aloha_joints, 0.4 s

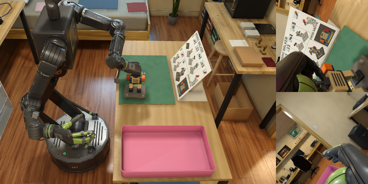R joints -31 10 81 115 115 -57 24, 219 -539 1097, 87 49 4, 49 -87 10, 96, tips 15 -12 123, 21 106 124, 4 106 125, -13 107 122, -28 104 102. L joints 77 -11 -94 85 34 -113 74, 450 -79 968, 10 50 -86, -99 8 -7, 2, tips 14 -37 122, 16 -63 124, 7 -45 63, -10 -43 56, -22 -42 51. Torso joints 466. Base. Camera 383 -1183 1963, 6 69 -72, 100 -4 4
[1.345, -0.188, -1.636, 1.485, 0.587, -1.980, 1.295, 0.02, 0.014, -0.037, 0.122, 0.016, -0.063, 0.124, 0.007, -0.045, 0.063, -0.010, -0.043, 0.056, -0.022, -0.042, 0.051, -0.538, 0.183, 1.416, 2.005, 2.004, -0.989, 0.411, 1.00, 0.015, -0.012, 0.123, 0.021, 0.106, 0.124, 0.004, 0.106, 0.125, -0.013, 0.107, 0.122, -0.028, 0.104, 0.102, 0.466, 0.000, 0.000, 0.000]

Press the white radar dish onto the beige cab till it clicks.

[1.342, -0.188, -1.638, 1.485, 0.584, -1.979, 1.295, 0.00, 0.020, -0.074, 0.102, 0.024, -0.023, 0.101, 0.007, -0.045, 0.063, -0.011, -0.043, 0.055, -0.021, -0.041, 0.052, -0.538, 0.182, 1.416, 2.005, 2.004, -0.989, 0.410, 1.00, 0.015, -0.012, 0.123, 0.021, 0.106, 0.124, 0.004, 0.106, 0.125, -0.013, 0.107, 0.122, -0.028, 0.104, 0.102, 0.466, 0.000, 0.000, 0.000]
